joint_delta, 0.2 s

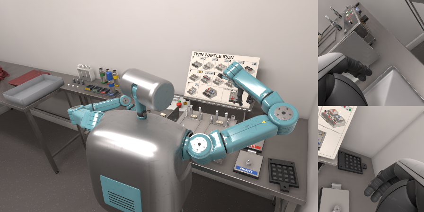R joints 128 59 -93 112 74 -105 85, 491 -338 293, 0 0 -100, 77 -64 0, 31, tips 15 24 124, 21 70 125, 4 70 125. L joints 53 66 -53 117 99 -65 -47, 391 218 37, 0 -2 -100, -5 100 -2, 96, tips 15 12 123, 24 -105 124, 6 -106 125. Torso joints 282. Base. Camera -520 -411 909, 74 41 -54, 43 -90 -9

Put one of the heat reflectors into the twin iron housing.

R500500500500500500500501t500499500i500500500m500500500 L482494493489487516486500t500500500i499500500m500500500
